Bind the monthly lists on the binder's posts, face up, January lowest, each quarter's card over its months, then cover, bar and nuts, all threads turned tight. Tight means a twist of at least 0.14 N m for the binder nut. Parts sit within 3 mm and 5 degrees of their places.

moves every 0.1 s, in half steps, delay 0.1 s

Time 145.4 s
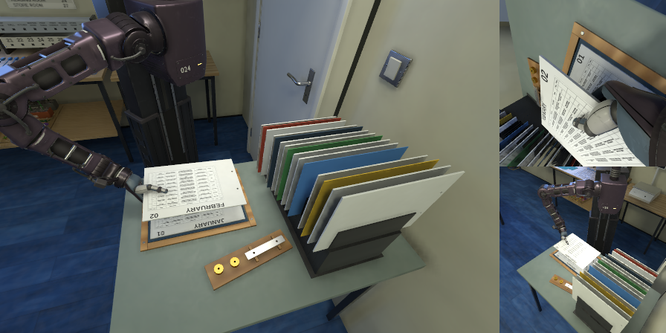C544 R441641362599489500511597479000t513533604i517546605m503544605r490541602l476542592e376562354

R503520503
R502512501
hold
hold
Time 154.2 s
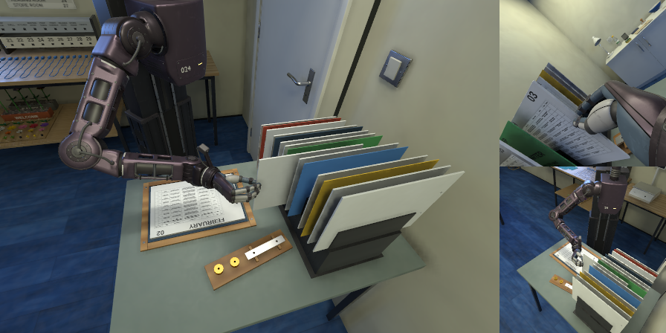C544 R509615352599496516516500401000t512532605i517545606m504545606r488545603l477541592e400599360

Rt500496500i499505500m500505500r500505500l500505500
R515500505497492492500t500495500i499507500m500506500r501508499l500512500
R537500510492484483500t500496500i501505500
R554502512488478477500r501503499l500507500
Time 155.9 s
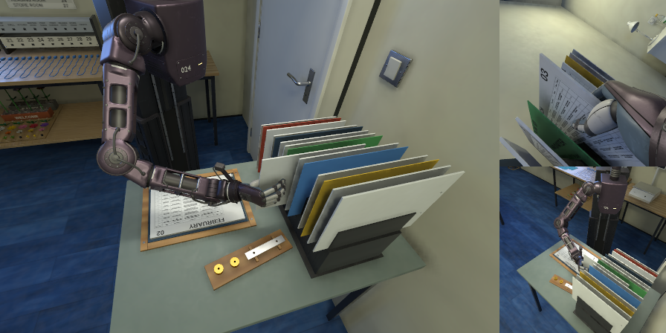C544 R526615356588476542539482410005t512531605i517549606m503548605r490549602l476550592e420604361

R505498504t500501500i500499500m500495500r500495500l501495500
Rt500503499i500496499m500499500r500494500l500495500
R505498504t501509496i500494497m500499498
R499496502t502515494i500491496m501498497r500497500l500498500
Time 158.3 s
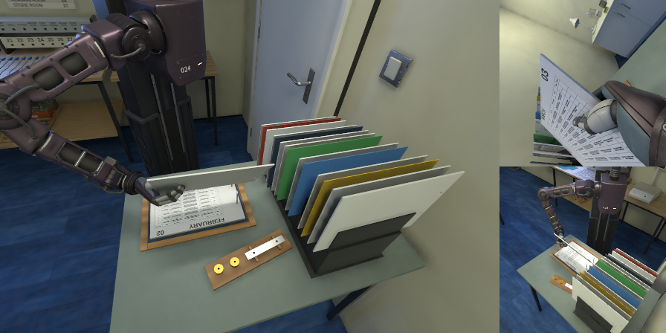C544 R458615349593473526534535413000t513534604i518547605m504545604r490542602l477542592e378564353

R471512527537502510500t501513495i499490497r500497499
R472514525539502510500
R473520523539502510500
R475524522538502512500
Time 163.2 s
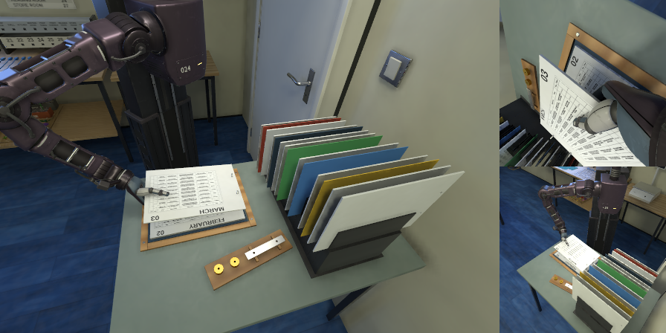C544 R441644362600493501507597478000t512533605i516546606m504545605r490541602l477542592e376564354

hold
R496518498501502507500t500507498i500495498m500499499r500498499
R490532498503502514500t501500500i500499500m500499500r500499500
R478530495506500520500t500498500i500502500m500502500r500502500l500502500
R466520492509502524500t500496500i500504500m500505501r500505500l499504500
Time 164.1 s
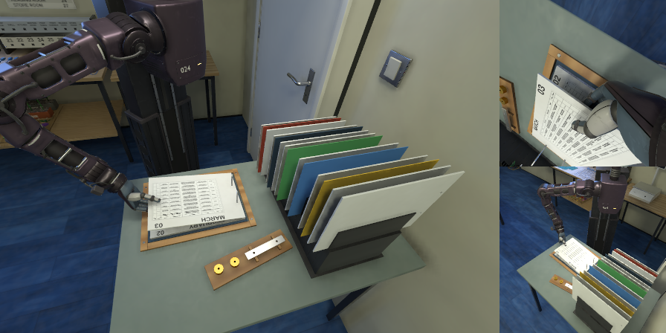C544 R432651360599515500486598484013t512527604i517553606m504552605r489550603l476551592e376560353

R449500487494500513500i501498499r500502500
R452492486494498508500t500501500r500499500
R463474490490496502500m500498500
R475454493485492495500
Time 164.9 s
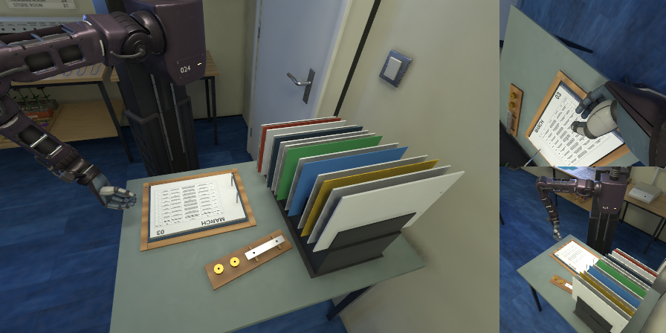C544 R418639356598520504482592466013t512527605i518552605m504552606r489553602l476554592e379545350

R576454520467482486500
R594470525467482486500
R602478527467482486500
R604480528467482486500
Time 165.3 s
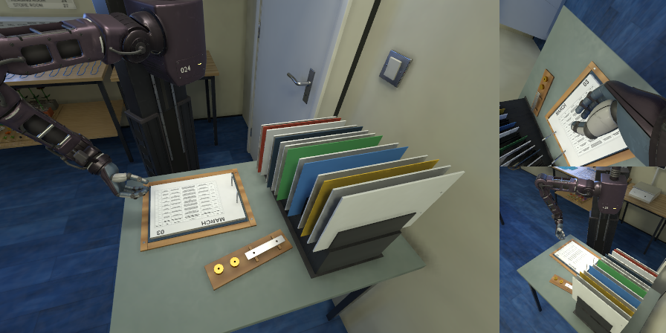C544 R432629360598513512496583444013t512527605i518552605m504552606r489552602l476554592e379543351

R605480530467482486500
R605480530469482486500
R601482533468484488500
R597484538466486487500
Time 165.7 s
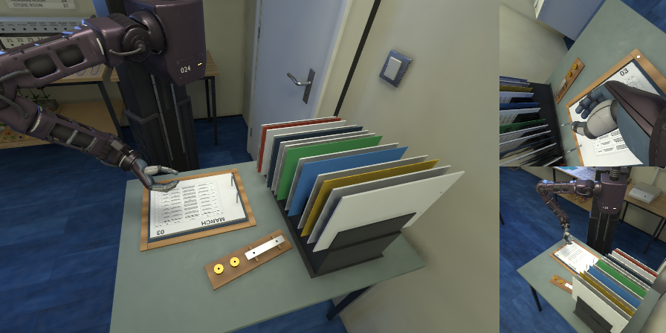C544 R453625365597508522511568427013t512527605i518552605m504552606r489552602l476554592e378554351

R587488551466490487500
R576492566466496487500
R567496581464502487500
R560500594464506487500
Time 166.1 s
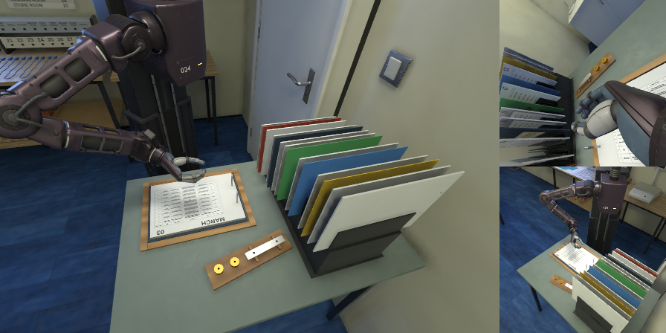C544 R471622375596505527522547415013t512527605i518552605m504552606r489552602l476554592e380573355

R557502595465508485500
R560504594465510485500
R568506580469508486500e559604576
R580510567472506490500
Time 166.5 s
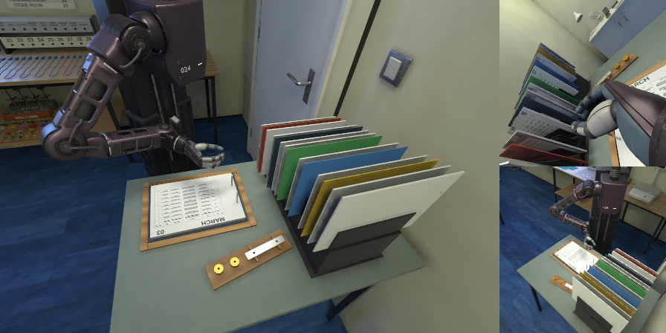C544 R483622394598501521520522405013t512527605i518552605m504552606r489552602l476554592e387600369

R594512550474506491500
R597514538478506490500
R565508522487504494500
R526504509
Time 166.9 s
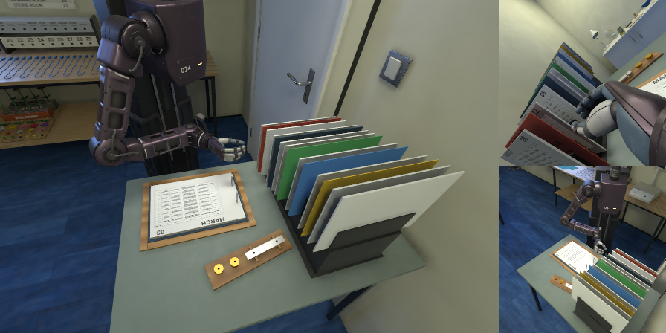C544 R501624404599497516516503401013t512527605i518552605m504552606r489552602l476554592e403617383

hold
R497500501500498500500
hold
hold
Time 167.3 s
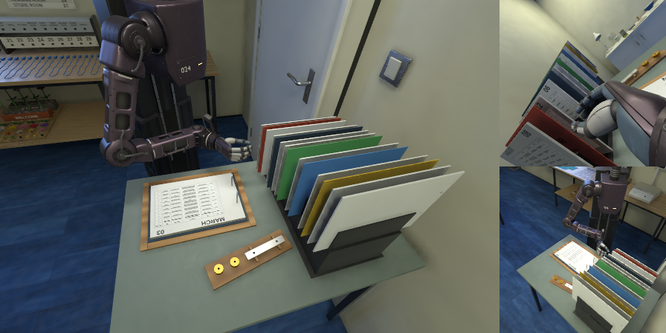C544 R504625405599496516516500401013t512527605i518552605m504552606r489552602l476554592e405618384

R519500506
R535500511
R542500514
R542500514
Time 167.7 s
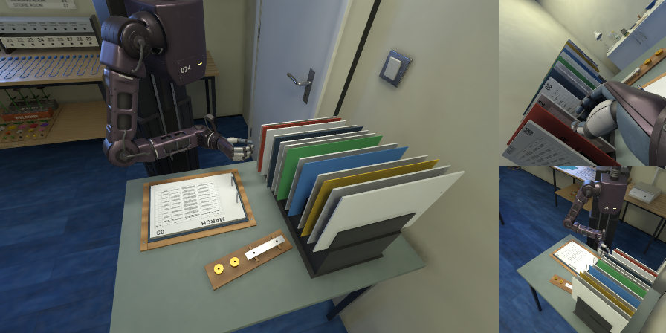C544 R507625407599496516516501401013t512527605i518552605m504552606r489552602l476554592e408619386

R543500512
R538500512
R525500509
hold
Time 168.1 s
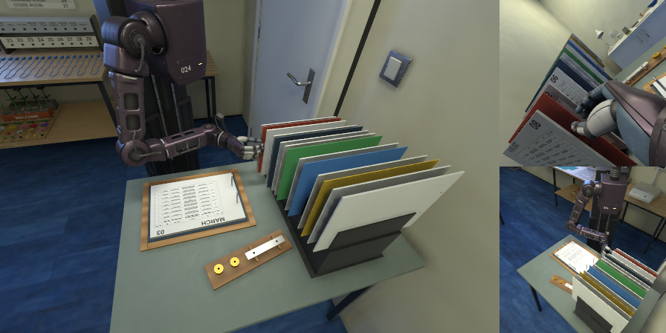C544 R516625409599496516516500401013t512527605i518552605m504552606r489552602l476554592e415621389

hold
hold
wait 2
R501502503
R501504503
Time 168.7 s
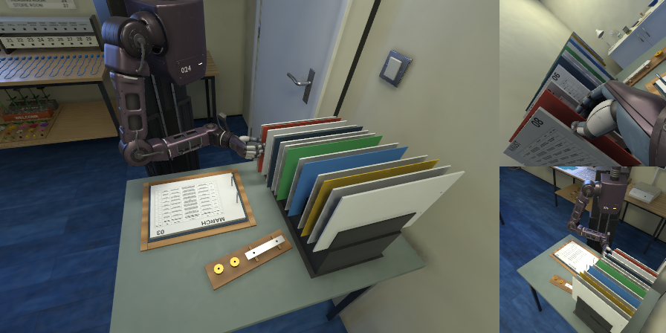C544 R517625409599496516516500401013t512527605i518552605m504552605r489552602l476554592e416622389

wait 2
R502500501
hold
Rt500505500i500496500m500495500r500496500l501494500
R504500502
Rt500505500i500496500m500494500r500495500l500494500e508500497
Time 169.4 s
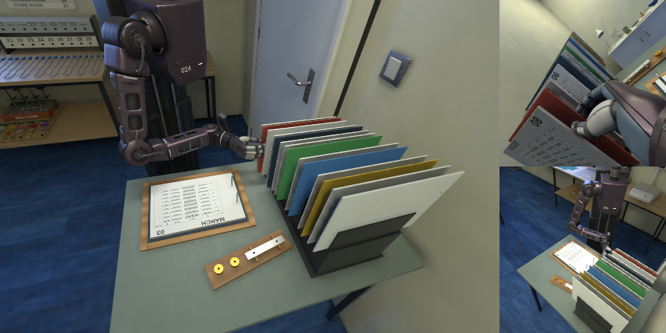C544 R517625409599496516516500401011t512527605i518551605m504551606r489552602l476553592e416622390

R506500502t500505500i500496500m500494500r500495500l500494500
Rt500505500i500496500m500495500r500495500
R502498501i500496500m500498499r500495500
R499500502t500502499i500496500m500498499r500495500l500497499
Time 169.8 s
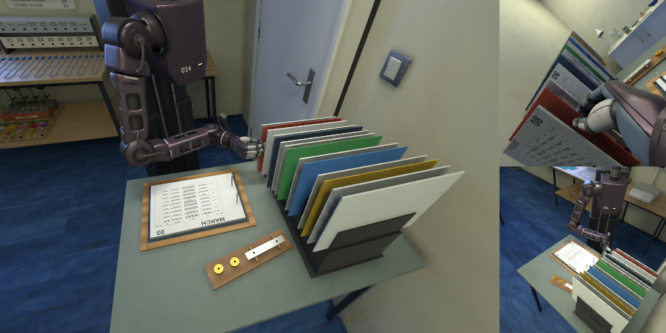C544 R517625409599496516516501401000t512532605i518546605m504545606r489546602l476545592e417622389

R497500501t501510496i499497499m500496498r500499499l500496499
R482500497t502518493i499494497m500494498r501497499
R455500487t503524489i499492496m500494497r501496498l501499500
R434500482r501497499
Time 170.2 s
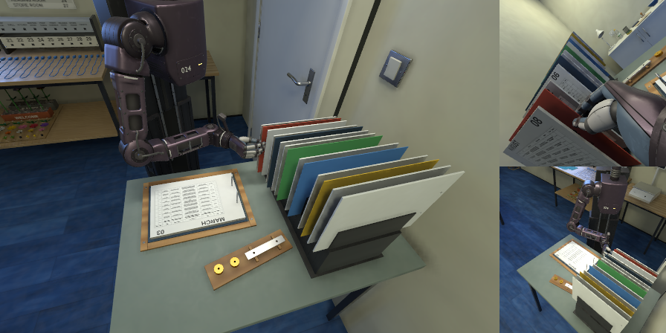C544 R516625409599496516516500401000t512533605i518544605m503543606r489544602l476543592e415621389

R426500481i499492496m501493496r501496498l501499500
R426500481t503522490
R428498480l501498499
R444498484e459472474
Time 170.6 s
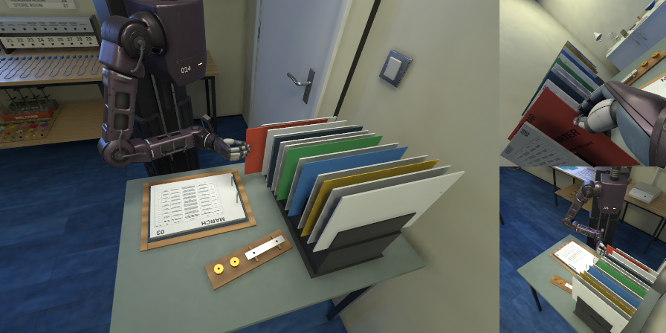C544 R501625405599497517517500401000t512534604i517544605m504544606r490544603l476543592e403617383

hold
R496500500
hold
hold
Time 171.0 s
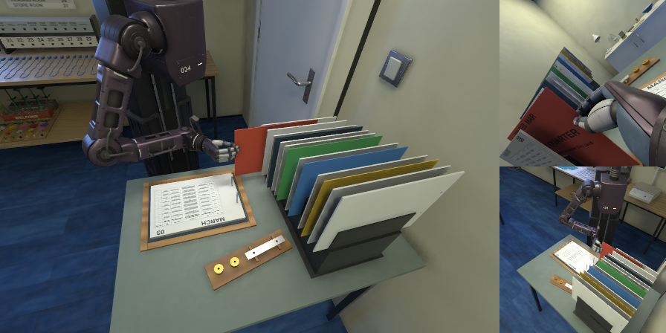C544 R494625403599496517517500401000t512534604i517544604m504544606r490544603l477543592e397613380

R500500500t502517493i500494497m500495497r500497499l500499500
R498500499t501506498i500498499m500498499r500499500l500499500
R497500501t500499500i500501500m500501500r500501500l500501500
R501500503t500497500i500503500m500503500r500503500l500503500
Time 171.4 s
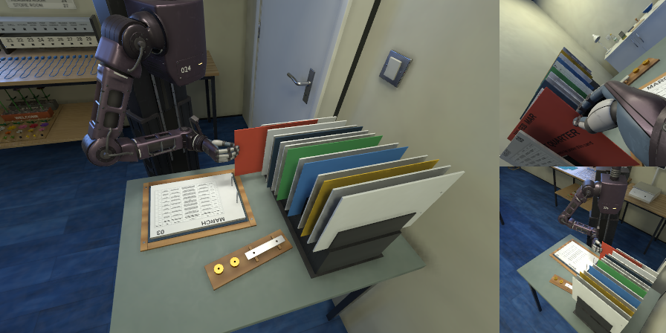C544 R494625402599496517517500401000t512533605i517544604m504544606r489544603l476543592e397613380

R519502506495492491500t500496500i500505500m500505500r500505500l500504500
R542502509490482483500t500494500i500508501m500508500r500508500l500510500
R555504513488476477500i500505501m499506500l500507500
R559504515489474476500t500497500l500506500
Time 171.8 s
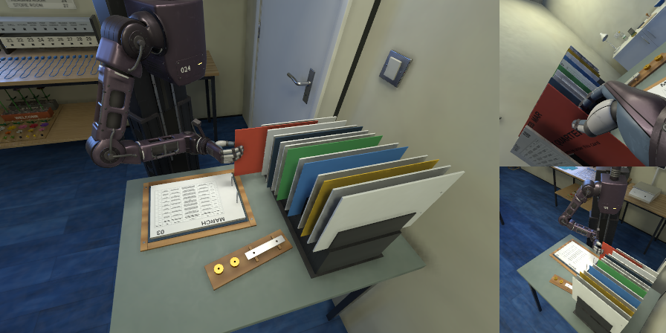C544 R498625404596489524524494403010t512528605i517551605m504550606r490551603l476550592e400614379

R557502514488474477500
R554502512489476480500r500500499
R535502509493484486500
hold
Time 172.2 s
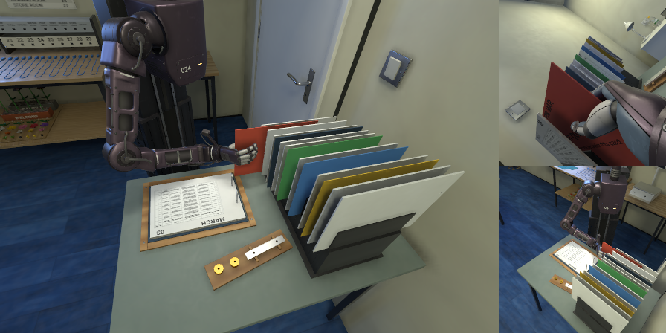C544 R509625407588477542538482409013t512526605i517552605m503552606r490553602l476554592e412616377

hold
hold
hold
R504500502t500506500i500495500m500494500r500496500l501494500
hold
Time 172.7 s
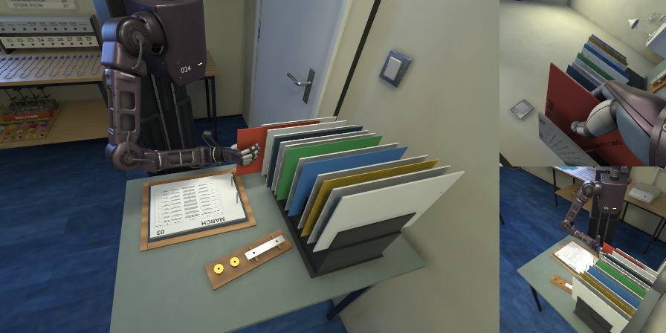C544 R510625407587476543539481410013t512526605i517552605m503552606r490553602l476554592e414616377

R506500502t500506500i500494500m500494500r500496500l500494500
Rt500506500i500494500m500494500r500496500l500494500
R506500502t500501500m500497500r500495500l500495500
Rt501505498i500497498m500499499r500492500l500495499
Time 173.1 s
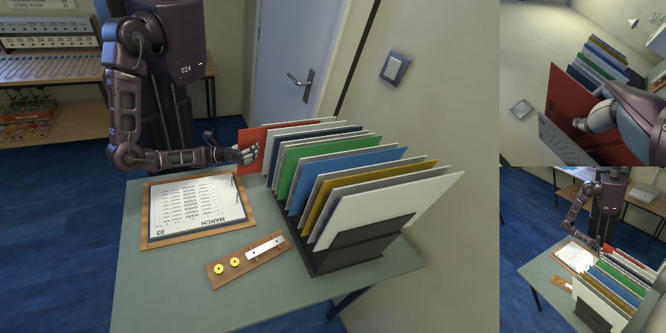C544 R510625407587476543539481410001t512532605i517547606m503546606r490548602l477547592e414616377

R506500502t501511495i500494496m500498497r500494500
R503494503t502515494i499493496
R494466499t501513495
R480438496i499492497m500497499r501498499
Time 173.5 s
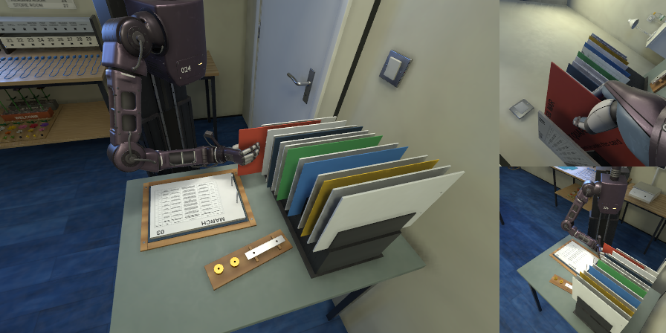C544 R511625407587477543539481410000t513534604i518546605m503545605r489542602l477542591e415616377

R469424491r501497499e463474469
R456430490i500491497e458470466
R437446484r500498499e445462465
R418464478e433452464
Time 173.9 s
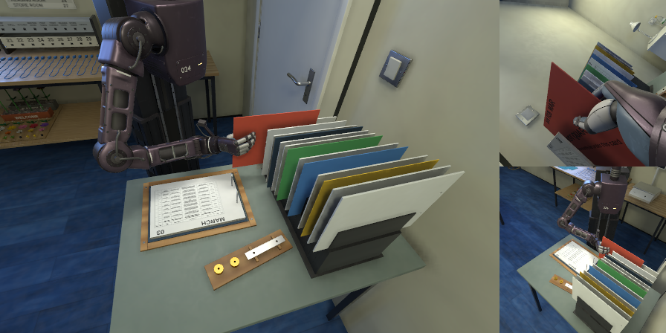C544 R505612406588477543539481410000t512535604i517546605m503544605r490541602l477542591e407611372

R401480472e426440464
R394488469e426430466
R389492469e428422469
R387494468
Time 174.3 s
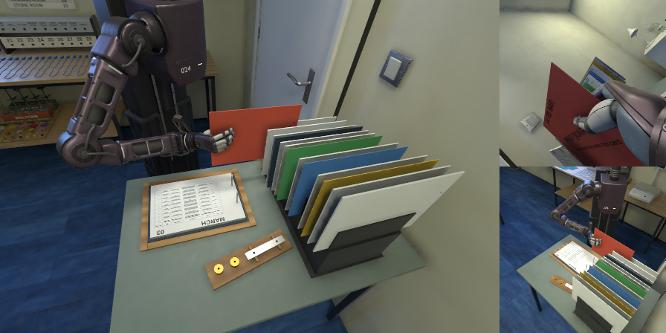C544 R486607400588477542539481410000t513534604i517546605m503544605r489541602l477542591e392599364

R390494467501500498500e435420483
R396494468503500499500e438424493
R411498468510500502500e451434498
R432504466518502503500e466446498
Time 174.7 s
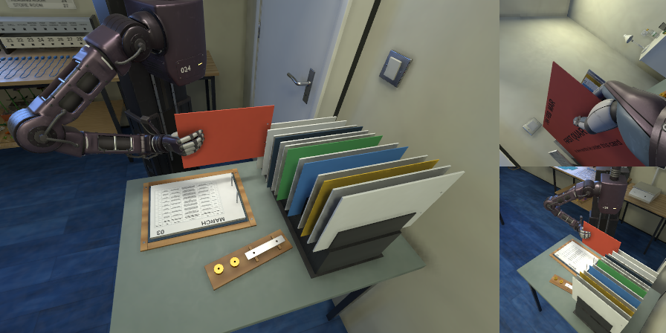C544 R463605393588477542539482410000t513534604i517546605m503544605r489541602l477542591e379583360

R457508464528502506500e477458499
R475512463535502509500e483466499
R485514463539502510500m501499499r501498499e488470497
R487514464540504513500e495468491
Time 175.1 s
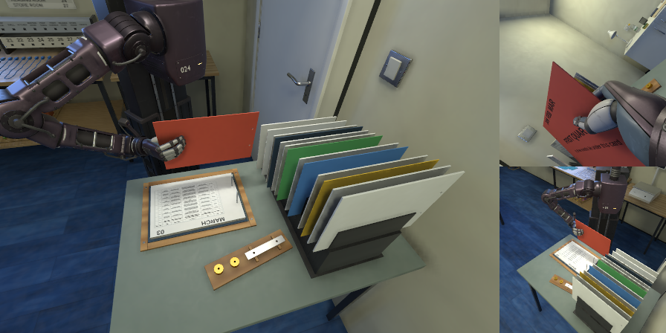C544 R452606386589474537538500408000t513534604i517546605m503544605r489541602l477542591e373573360

R489512465540504513500
R489512465540502513500
R490512463539502510500
R488514462539504510500
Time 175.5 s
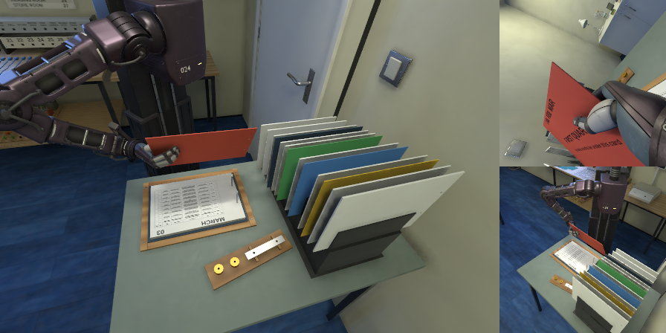C544 R449609378592473528536529411000t513535604i517546605m504544605r490541602l477542591e373566357

R489516465540504513500
R488520467540502513500
R489528469538502512500
R489534469538502512500m500499500
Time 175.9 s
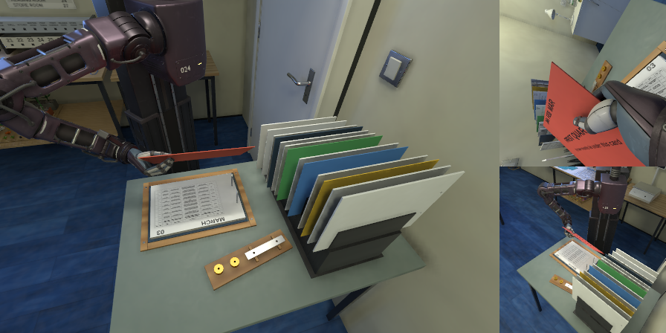C544 R447612370595474519530556423000t513535604i517546605m504545605r490541602l477542591e376558353

R491536470540502513500
R491536470540504513500
R491536470541504511500
R491538470539502510500
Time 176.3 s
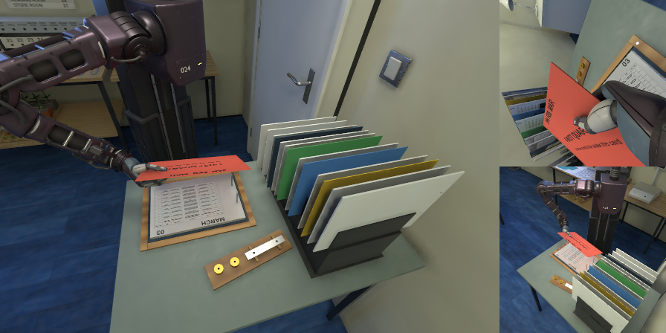C544 R444620363597479510523577441000t513535604i517546605m504545605r490541602l477542591e377554352

R492542473538502512500
R492546477538502512500
R495554487538502512500
R498556495535502511500
